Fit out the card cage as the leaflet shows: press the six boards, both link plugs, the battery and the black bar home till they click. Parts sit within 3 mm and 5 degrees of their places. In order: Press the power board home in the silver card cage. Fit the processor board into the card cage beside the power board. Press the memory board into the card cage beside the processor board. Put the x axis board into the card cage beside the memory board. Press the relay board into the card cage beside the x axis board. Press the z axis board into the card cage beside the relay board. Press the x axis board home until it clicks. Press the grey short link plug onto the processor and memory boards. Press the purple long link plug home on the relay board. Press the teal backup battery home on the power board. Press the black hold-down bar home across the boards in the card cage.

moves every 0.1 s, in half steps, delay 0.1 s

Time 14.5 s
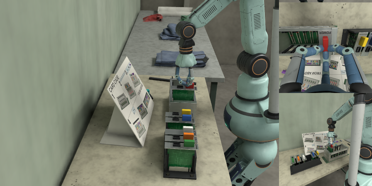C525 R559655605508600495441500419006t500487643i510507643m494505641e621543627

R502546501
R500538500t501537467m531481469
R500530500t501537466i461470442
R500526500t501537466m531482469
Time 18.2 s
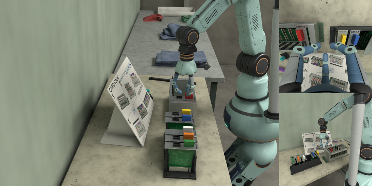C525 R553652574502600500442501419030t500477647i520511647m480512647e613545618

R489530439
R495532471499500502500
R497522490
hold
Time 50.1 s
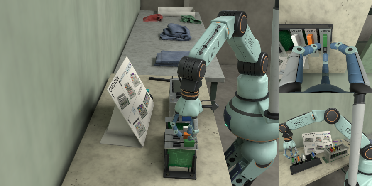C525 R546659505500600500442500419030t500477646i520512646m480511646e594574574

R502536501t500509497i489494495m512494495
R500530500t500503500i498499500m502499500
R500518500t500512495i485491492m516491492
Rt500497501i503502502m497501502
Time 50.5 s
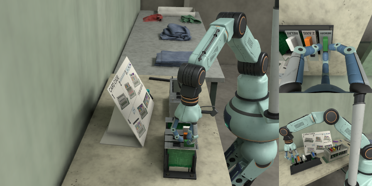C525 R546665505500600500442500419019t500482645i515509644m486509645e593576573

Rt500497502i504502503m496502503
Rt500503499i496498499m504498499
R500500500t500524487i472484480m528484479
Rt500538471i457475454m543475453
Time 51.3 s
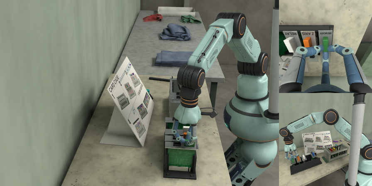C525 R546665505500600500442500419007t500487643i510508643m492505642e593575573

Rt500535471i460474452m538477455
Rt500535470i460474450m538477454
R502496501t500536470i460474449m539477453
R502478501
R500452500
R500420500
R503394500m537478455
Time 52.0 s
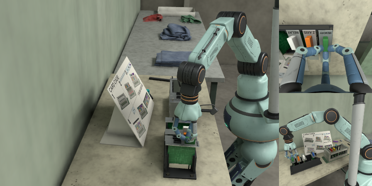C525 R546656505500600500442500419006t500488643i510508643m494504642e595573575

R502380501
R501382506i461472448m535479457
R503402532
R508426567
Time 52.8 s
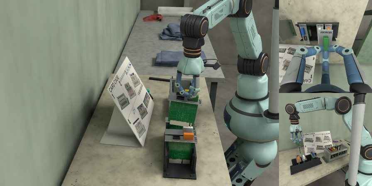C525 R549626529500600500442500419005t500488643i509508643m495504641e605553598

R515500621t501536469i461471447m534480459
R515498621
R515498621
R517498622
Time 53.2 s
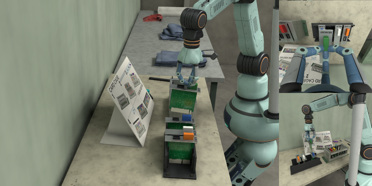C525 R553626558500600499442499419005t500488643i509509643m495504641e616545616

R515498621i461470446m534480460
R515498621
R514498619
R514498619t501536468i462470445m534481461
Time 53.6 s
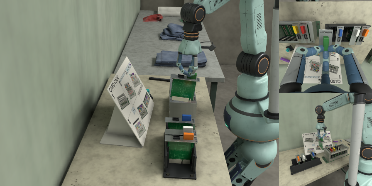C525 R556626581500600499442499419005t500488643i510508643m495504641e628541628

R514498622
R515500621
R514500615t501536468m533481462
R514504609
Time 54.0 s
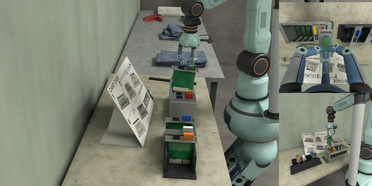C525 R559626607500600499442499419005t500488642i510508643m495504641e641540632

R509520586
R504536556t501536468i462470444m533481464
R501544528
R500542510
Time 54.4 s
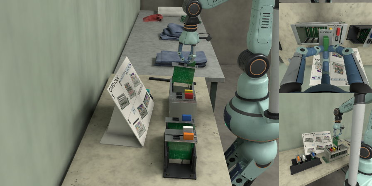C525 R561632624500600500442499419005t500488642i510508643m495504641e643540630

R499526502
Rt501536468i462469443m532481465
hold
hold
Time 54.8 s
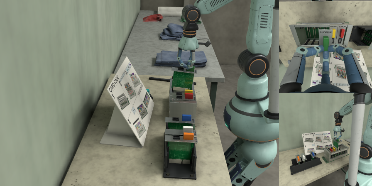C525 R561637624500600500442500419005t500488642i510508643m495504641e641540630

R495504504493496492500t501537467i462469442m532482466
R491510505487494485500
R492514504
R499516502
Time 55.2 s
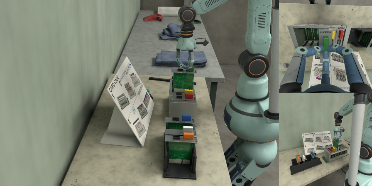C525 R560639625507600494444499417005t500488642i510508643m495504641e635540629

R503518500500500500500t501537466i462469441m531482467
R502518501
R499510502
Rt501537467m531483469
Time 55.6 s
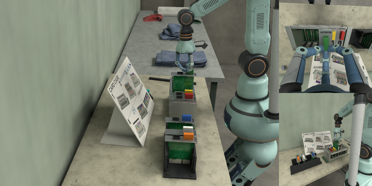C525 R560642625507600494444499417005t500488642i510508643m495504641e634541629

hold
hold
R500500500t501537466i462469440
R500504500
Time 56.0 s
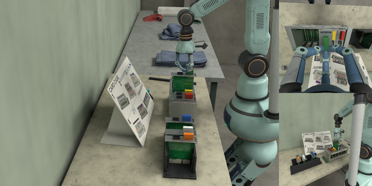C525 R560642625507600494444499417005t500488642i510508643m495504641e634541629

R500528500t501537466m530483470
R498554499498498499500
R498566499
R500566500
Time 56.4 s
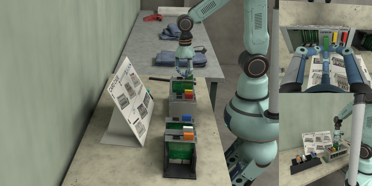C525 R560652625508599494445499417005t500488642i510508643m495504641e628541629

R500560500t501537467i462469439m530483471
R503554500t501537467
R500542500t501537467
R500534500t501537467
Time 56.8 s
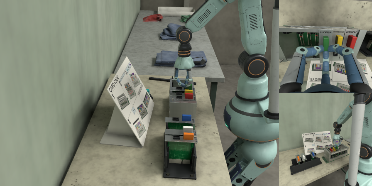C525 R560664625508600494445499417005t500488642i510508643m495504642e620543629

R500524500t501537466
R500528500t500535471i460474451m536478453
R498534499
R501536498m534478455
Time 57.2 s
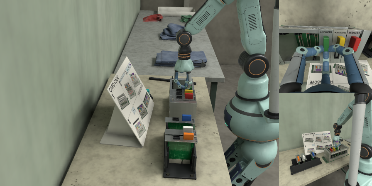C525 R560666625507600493445498417003t500489642i509509642m498503639e618543629

Rm533479458
hold
hold
R505524496
R505514496
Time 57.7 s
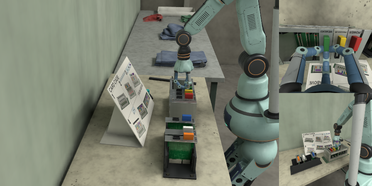C525 R560666625507599492445497416003t500489641i509510642m498503639e618543629

R505504496
R505496496
R504494498
hold
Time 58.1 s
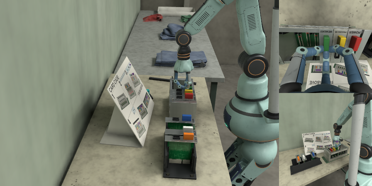C525 R560665625507600493445498417003t500489642i509510643m498503639e619543629

hold
R504498498t500519488i475483480m520487482
R504500498t500501500i499500500m501500500
Rt500498500i501501500m498501500
R504502498t500496500i503501500m497502500
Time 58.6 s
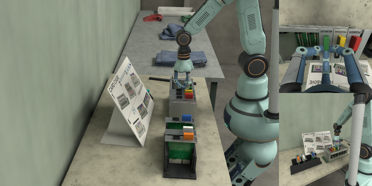C525 R560665625507600494445499417007t500486643i510512643m496504640e619543629

hold
R504498498
R504480498i503501500
R501458496i503501501
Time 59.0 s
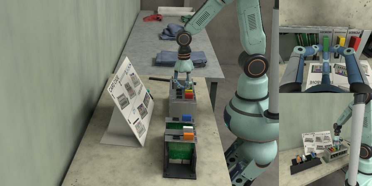C525 R560662625507600494445499417012t500484643i512512643m494506640e620543629

R497436478502500501500t500501499i501500500
R492432451502502501500t500500501i503500501m494503502
R488454417502502501500t500497502i505500502m490504504
R485482392503502502500t500495503i506500502m489505505
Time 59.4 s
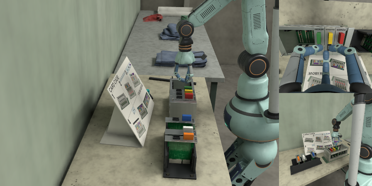C525 R559651614506600495444499417016t500483643i514512644m490507642e627541629

R482498382503502502500t500494503i505500502m491504504
R482502380502500504500i504500502m494503503
R483502378500500503500
R485502379500502503500
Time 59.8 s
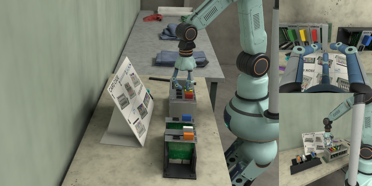C525 R555651589504600498443501418029t500478646i520512646m481511646e619543624

R485502379502502504500
R483504378501502506500t500499500m499500500
R484512384499502504500
R487520396500502503500
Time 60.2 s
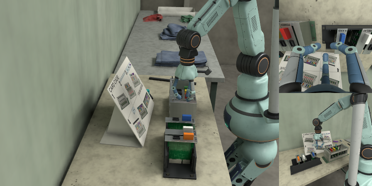C525 R552652563501600500442501419030t500477646i520512647m480512646e610547613

R491530430
R494536465499500502500
R497524488
hold
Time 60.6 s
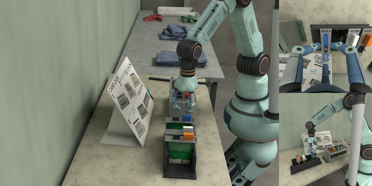C525 R550657553500600501442500419031t500477646i520512647m480512646e604551605

hold
hold
R499516502
R499532502t500503500i498499500m502499500
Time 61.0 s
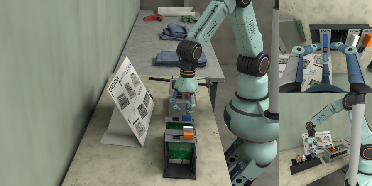C525 R550659553500600500442500419031t500477646i520512647m480512646e604551605

R500536500t500509497i488493495m512493495
R500530500t500502500i498499500m502499500
R502520501t500511496i485491493m514492493
Rt500497502i504502502m496502502
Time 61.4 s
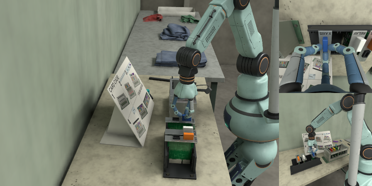C525 R550665553500600500442500419016t500483645i513508645m487508644e602553603

R500500500
Rt500504499i495497498m504497499
Rt500523487i472484480m527484481
Rt500536473i458476458m541476459
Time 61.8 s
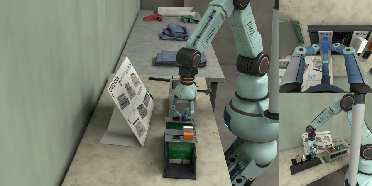C525 R550665553500600500442500419010t500485644i510507644m490506643e602553603

Rt500531478i464479465m535480466
Rt500528480i467479468m532482470
Rt500531477i465477462m534481465
Rt500535472i462475455m537479458
Ri461475453m538478457
Rt500535471i461474452m538478456
Rt500536470i461474451m538478455
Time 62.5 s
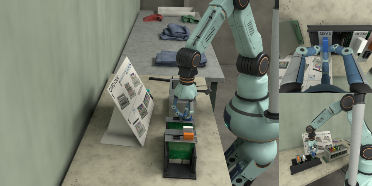C525 R550665553500600500442500419008t500486643i510507643m491505643e602553603

Rt500536469i460474449m539478453
R500490500t500537469i460473448
R500470500
R500442500
R500418503
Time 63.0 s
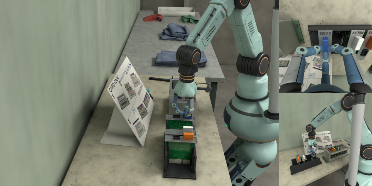C525 R550657553500600500442500419007t500487643i510507644m492505642e604551605

R499400502
R500388500
R501390511t500536469i460473447m537478455
R504400528
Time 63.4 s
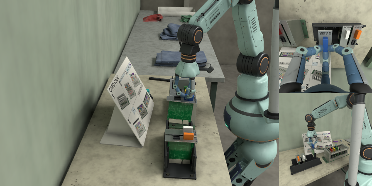C525 R551633555500600500442500419007t500487643i510507643m493504642e611547611

R506428558498500499500
R511466587500498497500
R515490608500498497500
R516498613500500497500
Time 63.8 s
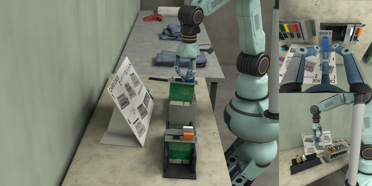C525 R553626571501600499443499418007t500487643i510507643m493504642e620543622

R516500616500500497500
R514500612500500497500
R514500612500500497500i460472446m537479456
R514500612500500497500
